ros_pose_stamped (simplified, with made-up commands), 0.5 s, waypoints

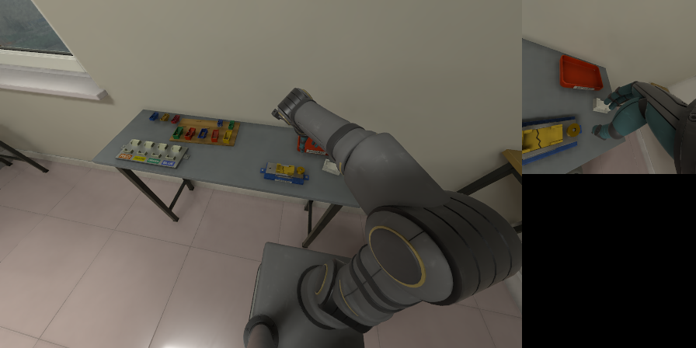R 447 94 165, 0 0 -100, 69 -72 0, 42, tips 13 13 105, 20 68 106, 5 67 105. Base. Camera 11 173 576, 58 11 -81, 19 -98 0
pose: {position: {x: 0.4466, y: 0.0937, z: 0.1648}, orientation: {x: 0.928, y: 0.373, z: 0.000, w: 0.001}}
gripper: {position: 0.0420}
thumb: {thumb_x: 0.0127, thumb_y: 0.0129, thumb_z: 0.1047}
index: {index_x: 0.0196, index_y: 0.0676, index_z: 0.1056}
middle: {middle_x: 0.0054, middle_y: 0.0673, middle_z: 0.1052}
base: {forward: 0.0000, left: 0.0000, turn_left: 0.000}

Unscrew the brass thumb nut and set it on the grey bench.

pose: {position: {x: 0.4400, y: 0.0971, z: 0.0865}, orientation: {x: 0.930, y: 0.369, z: 0.001, w: 0.001}}
gripper: {position: 0.0432}
thumb: {thumb_x: 0.0127, thumb_y: 0.0113, thumb_z: 0.1047}
index: {index_x: 0.0197, index_y: 0.0671, index_z: 0.1056}
middle: {middle_x: 0.0054, middle_y: 0.0667, middle_z: 0.1051}
base: {forward: 0.0000, left: 0.0001, turn_left: 0.001}
